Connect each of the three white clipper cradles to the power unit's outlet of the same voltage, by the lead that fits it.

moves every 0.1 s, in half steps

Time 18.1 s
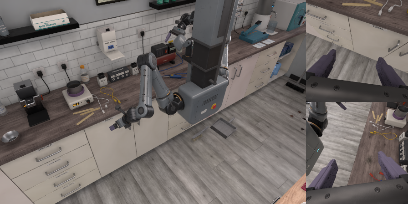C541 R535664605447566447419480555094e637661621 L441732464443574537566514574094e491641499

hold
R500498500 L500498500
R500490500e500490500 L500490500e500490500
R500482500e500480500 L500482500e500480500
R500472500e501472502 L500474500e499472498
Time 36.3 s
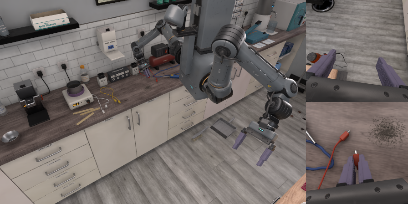C541 R488752630538589475446499416013e520645644 L589667359450574455445514582094e568576416

R481500488504428505500
R484500491501444504500
R488502496501462502500
R490502497500472500500e483506494 Le499500498
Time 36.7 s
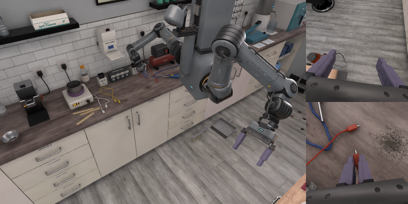C541 R485752628542590494486500401013e515650643 L589667359450574455445514582094e568576416

R490500495500472500500e482496492 Le499500498
R490500497501470502500e485494495
R488500496501472502500e485494495
R486500497501472502500e482494492
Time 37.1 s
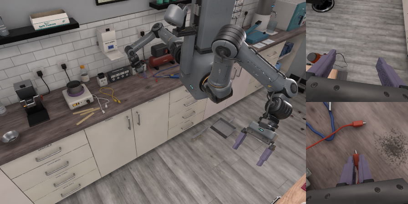C541 R482752627542591503508500400013e511650641 L589667359450574455445514582094e568576416

R489502498500470500500e482498492
R487500498498470501500e485496493
R487500498499470503500e484488491
R482500498501462502500e464464477
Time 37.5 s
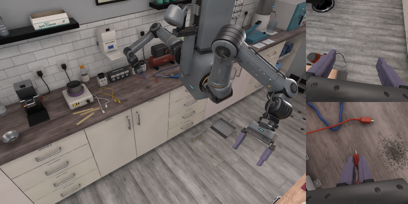C541 R479752627539591512530500405013e508648639 L589667359450574455445514582094e568576416

R475502496500454500500e448440463
R470502494500448500500e439430450
R466500495500438500500e442438445
R460500495500430500500e452458451
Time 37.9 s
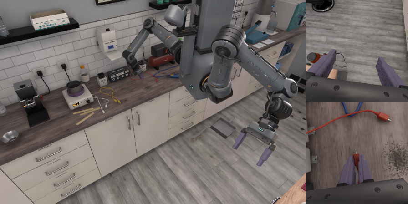C541 R473753626531591527566500425013e495635629 L589667359450574455445514582094e568576416

R456500497502426499500e469480469
R452500496504426499500e476490475
R447500496504426499500
R443500495504426501500
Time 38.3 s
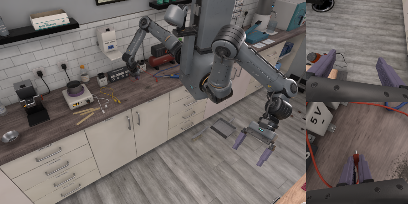C541 R462753625512590542596500472013e488631623 L589667359450574455445514582094e568576416

R438498495504426501500
R434498494507426502500
R430498496507430502500
R431500498505436502500
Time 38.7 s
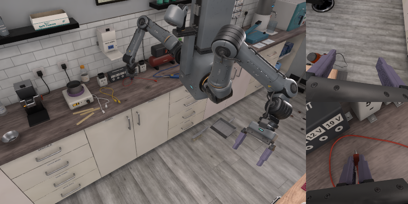C541 R448753624487588546596500527013e486628619 L589667359450574455445514582094e568576416

R435500502503448503500e501492497
R445502507503462503500
R463502509503478501500
R481504511
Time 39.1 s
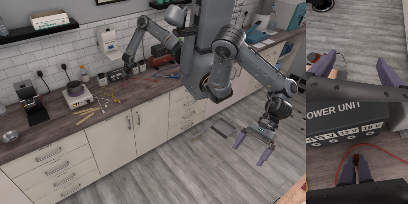C541 R436753626473586542584500555013e485627618 L589667359450574455445514582094e568576416

hold
hold
hold
R496500506
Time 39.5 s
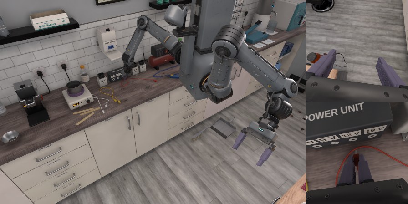C541 R435753626472586542584500555013e485628618 L589667359450574455445514582094e568576416

R490500512
R488502515
R488502515
R489500517
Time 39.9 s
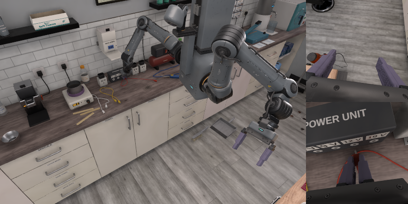C541 R433753629473586542584500555013e485629619 L589667359450574455445514582094e568576416

R491500516
R492500514
R493500511
R493498509
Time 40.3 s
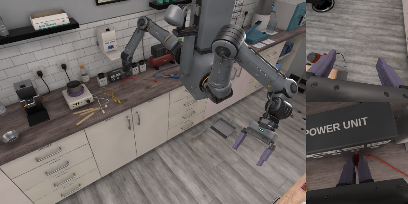C541 R431754632473587542584500555013e486629619 L589667359450574455445514582094e568576416

R491498512501500502500
R488498515
R489496517503500503500
R488496519
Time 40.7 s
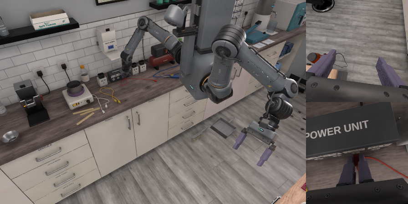C541 R430753633472587542583500555013e486629620 L589667359450574455445514582094e568576416

R488496519
hold
hold
R491496512
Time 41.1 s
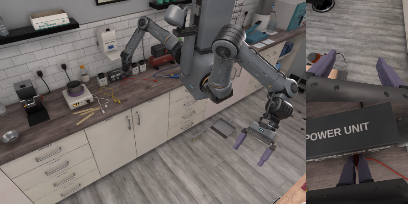C541 R430753634472587541583500555012e487629620 L589667358450574454445514582094e568576416

R494498506
R499498503503500501500
R502500499500500500500
R501500497
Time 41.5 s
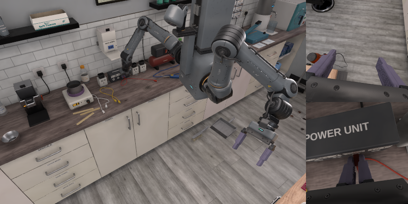C541 R430753634472587542583500555012e487629620 L589667359450574455445514582094e568576416

hold
hold
R501500497500500500516
hold
hold
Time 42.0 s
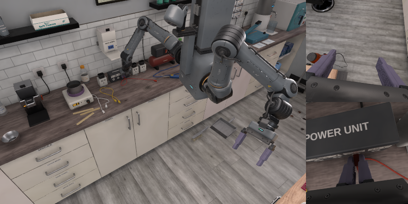C541 R430753634472586542583500555018e486630620 L589667359450574455445514583094e568576416

hold
hold
hold
R504496499
R509492495
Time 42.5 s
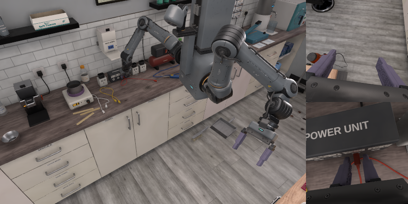C541 R431753633472586542583500555028e487629620 L589667359450574455445514582094e568576416

R520490491
R535486491
R557488494499506498500e524476513
R578492499499516498500e524478513
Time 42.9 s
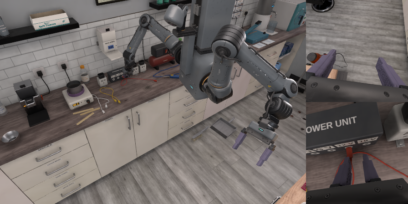C541 R438750631473587542584500554028e490625622 L589667359450574455445514583094e568576416

R597498503497532499500e522486513
R609502507495552498500e518498515
R606506506494566496500e514506516
R598508505495574498500e512512517
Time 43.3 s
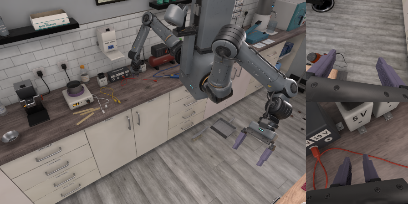C541 R461751632490588546598500521028e495624625 L589667359450574455445514582094e568576416

R589506504496576499500e512516515
R579506501496576499500e512516517
R570506500497574499500e512516517
R563504498501574497500
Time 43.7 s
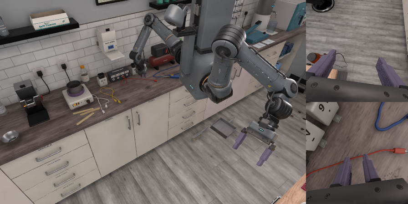C541 R479752632515590541593500464028e498627629 L589667359450574455445514582094e568576416

R559502498503574497500
R554502495503574497500
R549500495504574494500
R545500494505574492500
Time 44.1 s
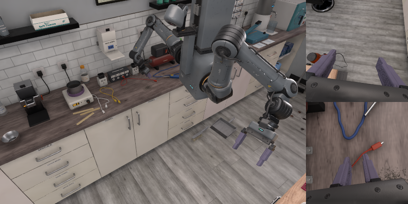C541 R491752631538588528559500420028e502632633 L589667359450574455445514583094e568576416

R538498494506574487500e509520512
R533496492505572485500e508518510
R528494490503572484500e501508502
R523494492500572483500e501508502
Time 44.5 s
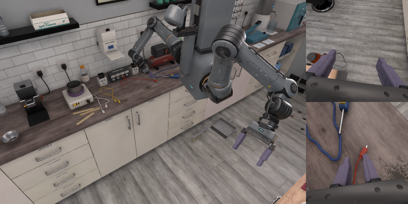C541 R499752629557582504507500400028e503635635 L589667359450574455445514582094e568576416

R516492492499568481500
R512492491496564482500e507516508
R505494492495556485500e501512504
R501496496495546487500e501514504
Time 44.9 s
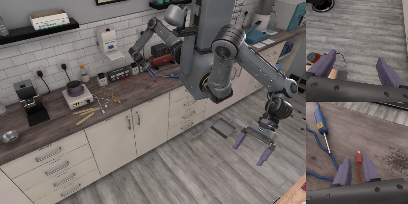C541 R501750627561574472459500409028e504638636 L589667359450574455445514583094e568576416

R501502496497532491500
R503508497496518495500
R501508497497508499500
hold
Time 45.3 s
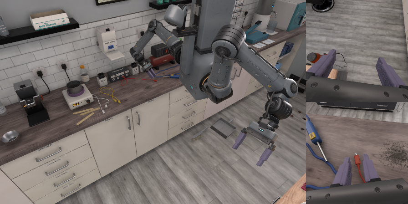C541 R501751626559570460444500417028e505641637 L589667359450574455445514582094e568576416

hold
hold
R504506499
R506514498500498500500
R509522497500494500500
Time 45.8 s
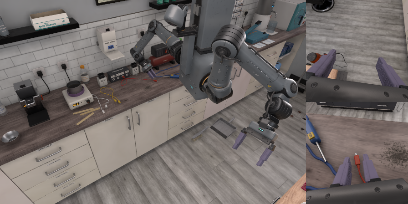C541 R502752626559570461445500417028e506643638 L589667359450574455445514582094e568576416

R510526498500494500500e493516498
R509526497500496500500e493512498
R508522497e496506499
R506516498
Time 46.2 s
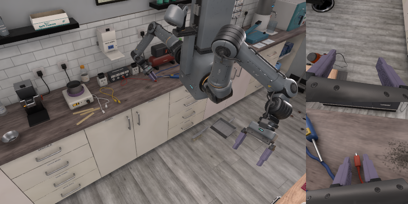C541 R504758625560570463448500415028e504646638 L589667359450574455445514582094e568576416

R502510499
R500506500
R500502500
hold
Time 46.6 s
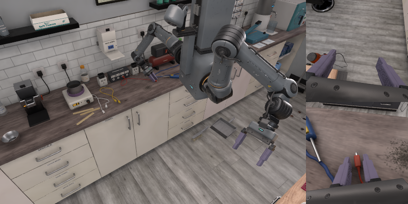C541 R504759625560570463448500415028e504647638 L589667359450574455445514582094e568576416

R500500500500500500471
hold
hold
hold
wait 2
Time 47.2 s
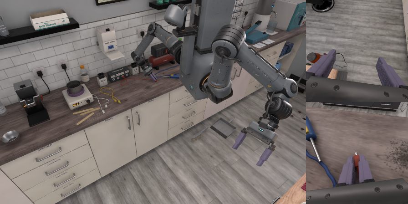C541 R504759625560570463448500415013e505647638 L589667359450574455445514582094e568576416

hold
hold
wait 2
Re506504504
Re517518511
